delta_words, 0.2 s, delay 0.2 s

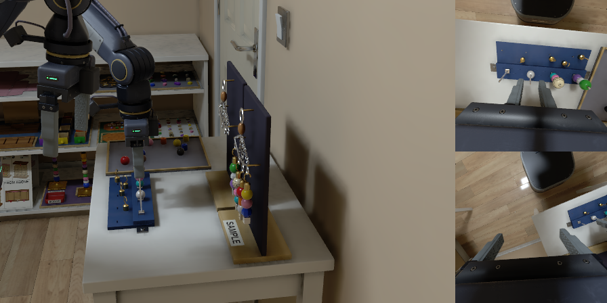R -252 326 855, -12 99 0, 14 2 99, 110. L -186 506 1127, 0 100 0, -16 0 99, 29. Base. Camera 594, 0 38 92, 100 0 0

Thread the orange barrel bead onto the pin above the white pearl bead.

R right 0 L right 3 up 10 away 53 tipaway 0 B500500500
